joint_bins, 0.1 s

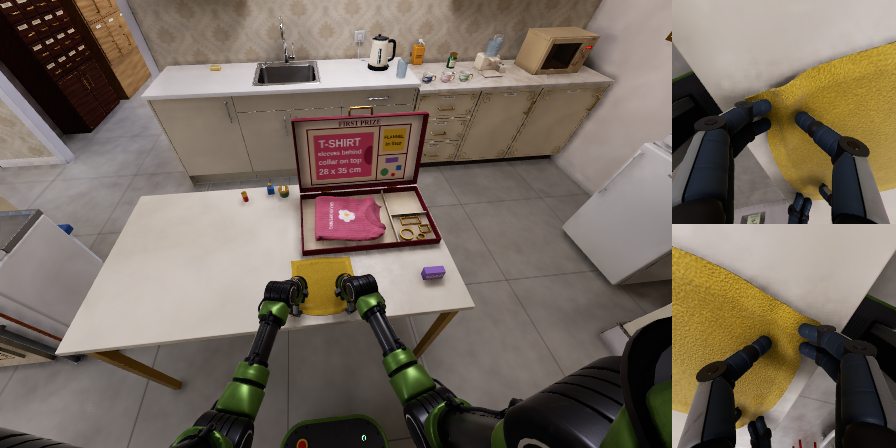R joints -15 3 84 10 -47 165, 525 -87 19, 0 0 -100, -90 -44 0, 29, tips 0 -22 145, 12 24 146, -12 24 146. L joints -16 3 83 9 -46 166, 530 83 20, 1 0 -100, 90 -43 1, 26, tips 0 21 146, 12 -22 146, -12 -21 147. Torso joints 734. Base. Head -6 49. Camera 109 -8 937, 66 -7 -75, -10 -100 0

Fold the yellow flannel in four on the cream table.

128 129 127 128 128 128 43 128 129 128 128 127 128 128 127 128 128 128 128 128 128 128 33 128 127 128 128 129 128 128 129 128 128 128 128 128 128 128
